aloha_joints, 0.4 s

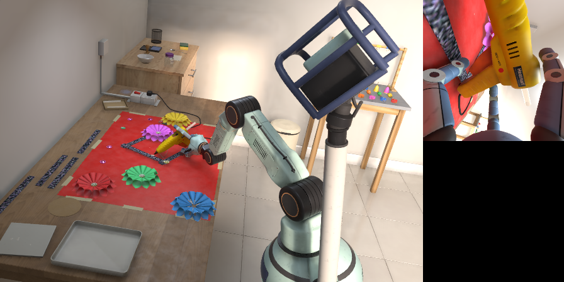R joints 52 53 93 -1 -53 27, 423 -629 821, 59 -78 -18, -13 -32 94, 100, tips 0 -56 147, 78 45 143, -25 14 147. Torso joints 158. Base. Camera 222 1124 1722, 4 -89 -45, -99 -11 13
[0.915, 0.928, 1.626, -0.016, -0.920, 0.470, 0.71, 0.000, -0.056, 0.147, 0.078, 0.045, 0.143, -0.025, 0.014, 0.147, 0.158, 0.000, 0.000, 0.000]

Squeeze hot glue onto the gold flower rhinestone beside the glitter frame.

[0.916, 0.932, 1.616, -0.017, -0.913, 0.470, 0.69, 0.000, -0.054, 0.147, 0.067, 0.039, 0.147, -0.034, 0.019, 0.141, 0.158, 0.000, 0.000, 0.000]
